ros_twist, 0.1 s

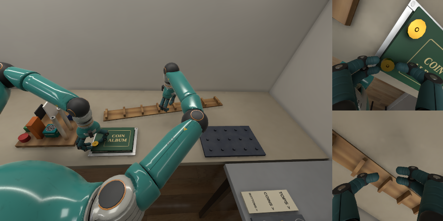R 639 -288 75, 1 0 -100, -92 40 -1, 33, tips 0 -26 129, 12 24 131, -12 25 131. L 352 12 35, -1 0 -100, 69 -73 0, 31, tips 0 25 129, 12 -24 131, -12 -23 131. Base. Camera -2 -336 651, 73 7 -68, 15 -99 6

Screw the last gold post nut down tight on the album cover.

right_twist: {linear: {x: 0.000, y: 0.000, z: 0.000}, angular: {x: 0.00, y: 0.00, z: 0.00}}
right_gripper: {position: 0.033}
right_thumb: {thumb_x: 0.000, thumb_y: 0.000, thumb_z: 0.000}
right_index: {index_x: 0.000, index_y: 0.000, index_z: 0.000}
right_middle: {middle_x: 0.000, middle_y: 0.000, middle_z: 0.000}
left_twist: {linear: {x: 0.000, y: 0.000, z: 0.000}, angular: {x: 0.02, y: -0.04, z: 2.06}}
left_gripper: {position: 0.031}
left_thumb: {thumb_x: 0.000, thumb_y: 0.000, thumb_z: 0.000}
left_index: {index_x: 0.000, index_y: 0.000, index_z: 0.000}
left_middle: {middle_x: 0.000, middle_y: 0.000, middle_z: 0.000}
cmd_vel: {linear: {x: 0.000, y: 0.000}, angular: {z: 0.00}}
